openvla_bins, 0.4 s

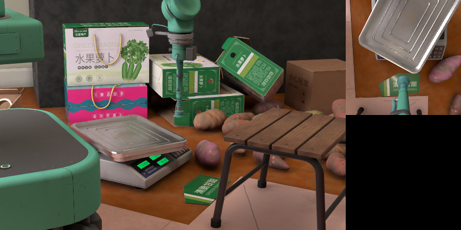R 17 3 1620, -1 96 27, 33 -25 91, 40. Camera 641, 1 -96 -27

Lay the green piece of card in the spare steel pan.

174 177 107 128 128 128 255
